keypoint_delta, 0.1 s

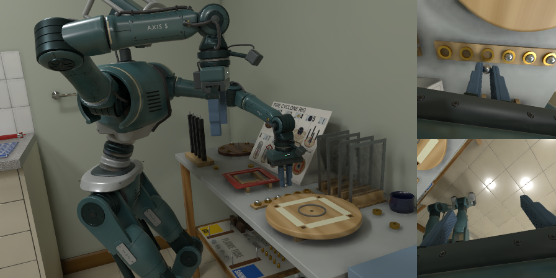R 12 142 737, 0 100 0, -15 0 -99, 110. L 232 446 1148, 1 100 0, -97 1 -23, 14. Base. Camera 1251, -2 23 97, 100 8 0

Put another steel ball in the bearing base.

R500500501 L487490548512500502485500496 B500500500
